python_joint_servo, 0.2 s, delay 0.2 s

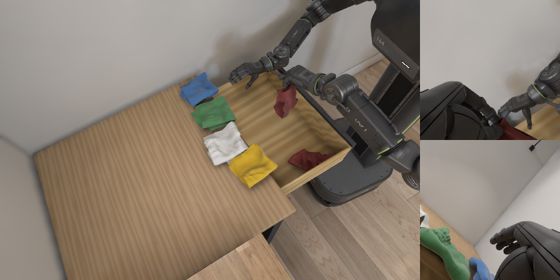R joints -2 45 -25 110 -48 -28 89, 540 -262 877, 74 4 -67, 67 4 74, 81, tips 13 -10 103, 18 89 104, 4 89 105, -10 90 102, -23 87 86. L joints 69 35 -72 118 69 -41 9, 443 -73 1042, 12 -40 -91, -26 87 -42, 0, tips 16 -37 103, 19 -49 106, 3 -44 104, -10 -41 102, -23 -42 92. Torso joints 734. Base. Camera 873 429 1802, -11 -48 -87, -92 38 -9
right.servo_j([-0.042, 0.788, -0.429, 1.921, -0.840, -0.493, 1.559])
right.gripper.move(0.081)
right.move_thumb(0.013, -0.010, 0.103)
right.move_index(0.018, 0.089, 0.104)
right.move_middle(0.004, 0.089, 0.105)
right.move_ring(-0.010, 0.090, 0.102)
right.move_little(-0.023, 0.087, 0.086)
left.servo_j([1.199, 0.603, -1.259, 2.055, 1.201, -0.715, 0.148])
left.gripper.move(0.000)
left.move_thumb(0.016, -0.037, 0.103)
left.move_index(0.019, -0.049, 0.106)
left.move_middle(0.003, -0.044, 0.104)
left.move_ring(-0.010, -0.041, 0.102)
left.move_little(-0.023, -0.042, 0.092)
torso.move(0.734)
base.move(0.000, 0.000, 0.000)

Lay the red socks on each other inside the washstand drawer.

right.move_ring(-0.010, 0.091, 0.102)
right.move_little(-0.024, 0.087, 0.086)
left.servo_j([1.137, 0.493, -1.328, 1.798, 1.349, -0.605, -0.162])
left.move_thumb(0.015, -0.053, 0.096)
left.move_index(0.016, -0.035, 0.101)
left.move_middle(0.004, -0.042, 0.103)
